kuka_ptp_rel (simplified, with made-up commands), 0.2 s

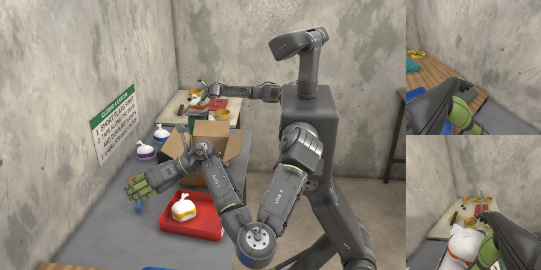R joints 41 65 -37 67 14 -59 122, 556 -707 247, 66 -23 -72, -17 -97 15, 96, tips 15 -24 116, 21 117 117, 4 117 119, -13 118 115, -28 113 96. L joints 36 63 -26 135 23 -88 117, 499 301 367, 68 -31 -67, -52 -84 -13, 96, tips 15 12 123, 21 -106 124, 4 -106 125, -13 -107 122, -28 -104 102. Torso joints 472. Base. Camera 107 1107 959, 21 -87 -45, -98 -21 -5

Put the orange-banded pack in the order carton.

R: PTP_REL {A1 0.69, A2 -2.09, A3 -0.27, A4 -3.32, A5 -1.43, A6 1.84, A7 -0.13}
